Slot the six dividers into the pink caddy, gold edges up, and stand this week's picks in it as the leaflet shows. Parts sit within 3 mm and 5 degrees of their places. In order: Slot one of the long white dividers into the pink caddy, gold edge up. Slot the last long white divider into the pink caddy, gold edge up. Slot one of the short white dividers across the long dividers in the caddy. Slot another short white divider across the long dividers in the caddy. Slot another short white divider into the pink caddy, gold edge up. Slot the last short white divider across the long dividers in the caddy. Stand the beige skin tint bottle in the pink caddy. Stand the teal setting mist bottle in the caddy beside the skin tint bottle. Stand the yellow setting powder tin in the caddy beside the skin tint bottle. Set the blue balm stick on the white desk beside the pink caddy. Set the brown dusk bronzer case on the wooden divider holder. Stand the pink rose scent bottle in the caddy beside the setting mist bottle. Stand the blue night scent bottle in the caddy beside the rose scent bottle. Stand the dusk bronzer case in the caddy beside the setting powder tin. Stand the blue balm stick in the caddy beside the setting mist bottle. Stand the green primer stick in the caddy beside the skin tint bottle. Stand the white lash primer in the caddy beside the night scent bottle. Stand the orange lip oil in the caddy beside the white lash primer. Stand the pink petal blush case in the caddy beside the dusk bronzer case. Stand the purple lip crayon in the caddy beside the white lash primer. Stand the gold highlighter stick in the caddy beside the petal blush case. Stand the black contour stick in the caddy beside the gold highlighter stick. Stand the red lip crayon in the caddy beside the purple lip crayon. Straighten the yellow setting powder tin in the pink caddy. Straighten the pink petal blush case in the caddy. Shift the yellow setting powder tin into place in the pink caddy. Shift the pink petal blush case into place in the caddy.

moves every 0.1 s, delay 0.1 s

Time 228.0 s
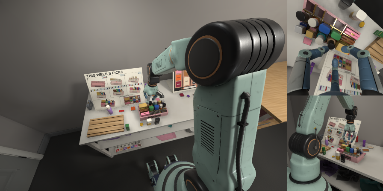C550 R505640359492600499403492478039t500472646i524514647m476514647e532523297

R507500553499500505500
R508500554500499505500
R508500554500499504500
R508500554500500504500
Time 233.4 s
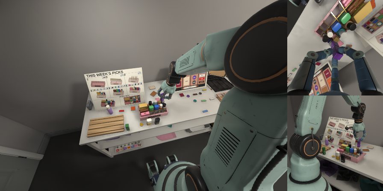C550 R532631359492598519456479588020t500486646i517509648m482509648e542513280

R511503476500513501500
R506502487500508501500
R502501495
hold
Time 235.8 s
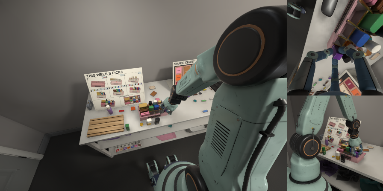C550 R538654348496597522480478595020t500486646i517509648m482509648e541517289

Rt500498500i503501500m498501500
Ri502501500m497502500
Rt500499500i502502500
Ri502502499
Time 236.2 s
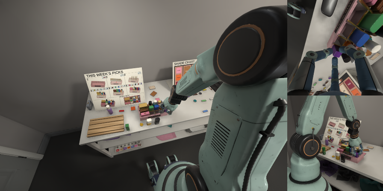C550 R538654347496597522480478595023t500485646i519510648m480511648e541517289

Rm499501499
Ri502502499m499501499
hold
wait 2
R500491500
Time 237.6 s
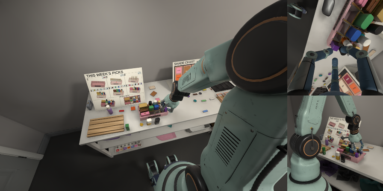C550 R538646347496597522480477595027t500485646i522512647m479512647e542514282

R478489484497499499500t500480500i509505499m491505499
R469490477496498499500t500484500
R463495472496498499500
R461499471496498499500
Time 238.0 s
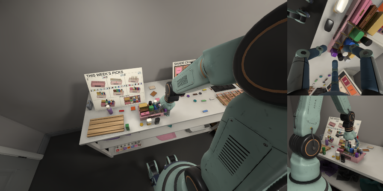C550 R528643340497598518477482596051t500466647i529517646m471516646e540512277

R461502472495498499500
R463506473495498500500
R466511476496498500500
R476514483497498500500
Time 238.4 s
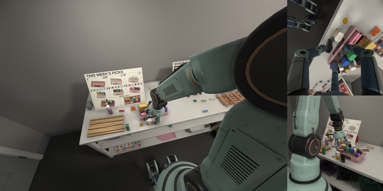C550 R511644327498599512474488596054t500465647i531517646m470517646e537512274

R488515491497499501500
R495511496
R498505498
hold
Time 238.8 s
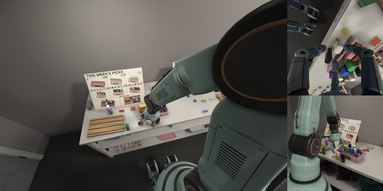C550 R506649324498600509473491596054t500465647i531517646m470517646e533513278

hold
hold
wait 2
R499511501
R499521501
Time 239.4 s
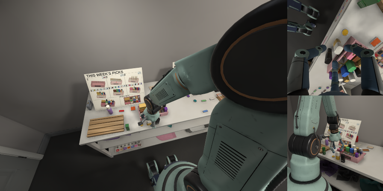C550 R506650323497600508473491596054t500465647i531517646m470517646e533514278

R500521500
R500515500
R500507500
R500502500
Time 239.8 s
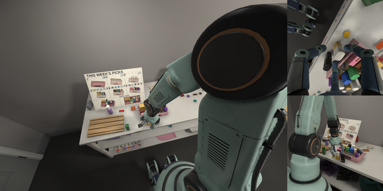C550 R506658323497600508473491596054t500465647i531517646m470517646e529517285

hold
hold
Rt500503501i498499501m502499501
hold
Ri498499501m502499501
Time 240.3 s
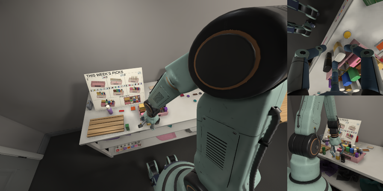C550 R506658324497600508473491596053t500466647i530517646m470517646e529517285

Rt500504501i498499501m502499501
Rt500504501i498499501m502499501
Rt500505500i498499501m503499501
Rt500506499i497498500m503499500
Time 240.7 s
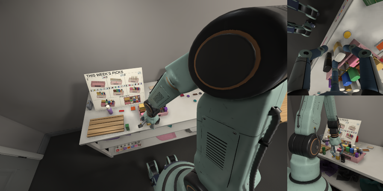C550 R506658324497600508473491596046t500471648i528516648m472516648e529517285

Rt500507499i497498500m504498500
Rt500506499i496498500m504498500
Rt500505499i496498500m504498500
Ri496498499m504498499
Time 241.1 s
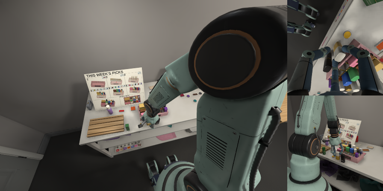C550 R506658324497600508473491596036t500478647i525514648m476514648e529517285

Ri495498499m505497498
R500497500
R500482501m505499499
R501466502
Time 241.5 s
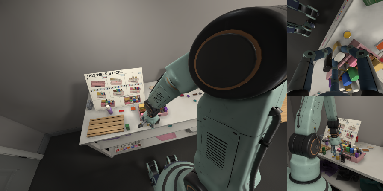C550 R506658323497600508473491596032t500481647i524513648m477512648e529517285

R503455505500501500500
R506450511500502500500
R510456522499502499500
R513466530499502499500
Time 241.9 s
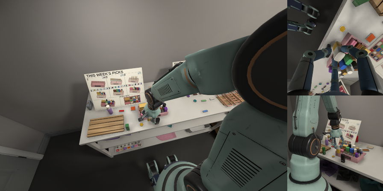C550 R507640326497600509475491596032t500481647i524513648m477512648e537511271

R512480530
R509491523500501500500
R505498514
R503499506
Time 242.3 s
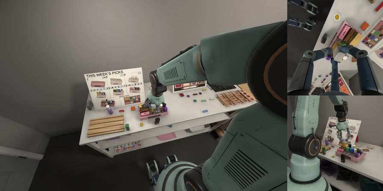C550 R512630338498600508477492597032t500481647i524513648m477512648e539511271

R501500502
hold
hold
hold
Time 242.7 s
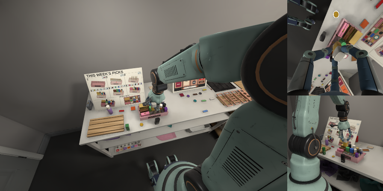C550 R513630340498600508477492597032t500481647i524513648m477512648e539511272

hold
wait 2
R500502500503499501500
R500505499505498502500
R501514499504499501500
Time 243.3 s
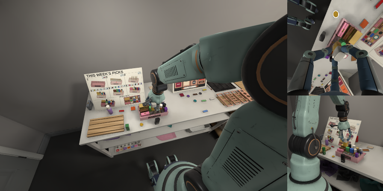C550 R513630340497599510476490597032t500481647i524513648m477512648e539511271

R501524500
R499530501
R499532500
R500531500
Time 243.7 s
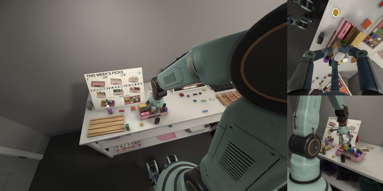C550 R513637340496599513475486596032t500481647i524513648m477512648e537512276

R501529500
R500525500
R500519500
R500510500
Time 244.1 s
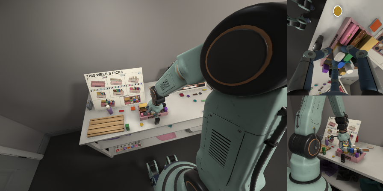C550 R513652340496599513476487596032t500481647i524513648m477512648e533517286

hold
Ri498500500
hold
hold
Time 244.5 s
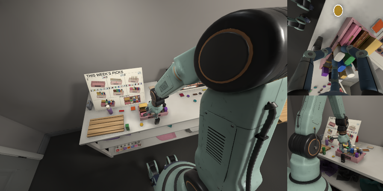C550 R513654340496599513476486596032t500481647i524512648m477512648e533518288

Ri497499499
hold
R500501501
Ri498500500
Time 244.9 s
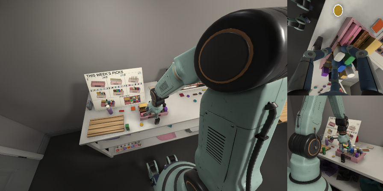C550 R513654340496599513476486596032t500481647i524512648m477512648e533518288

hold
hold
hold
Rt500496500i503502500m497502500
